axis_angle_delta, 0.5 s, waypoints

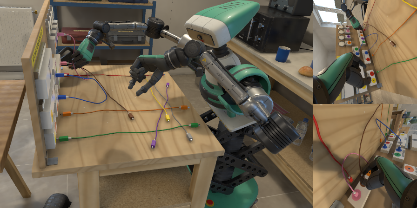R 744 -207 63, 74 -18 -65, 1 97 -26, 2, tips 15 34 124, 16 56 125, 6 45 63, -10 42 56, -22 42 51. L 551 266 179, 66 24 -71, -35 94 0, 18, tips 16 -24 125, 15 -70 125, 6 -43 74, -10 -40 66, -21 -39 60. Base. Camera 715 1016 569, -26 -83 -50, -96 25 9

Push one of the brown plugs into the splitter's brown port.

right position: 0.8 0.0 -0.2; rotation: -0.05 -0.18 0.98 1.0; gripper: 0.0; thumb: 0.1 0.7 -0.2; index: 0.2 -0.9 -0.3; middle: 0.0 0.0 0.0; ring: -0.1 0.1 0.0; little: 0.1 0.0 0.0
left position: -0.1 0.0 0.0; thumb: 0.0 0.0 0.0; index: 0.0 0.0 0.0; middle: 0.0 0.1 -0.1; ring: 0.0 0.0 0.0; little: 0.0 0.0 0.0
base: 0.0 0.0 0.0
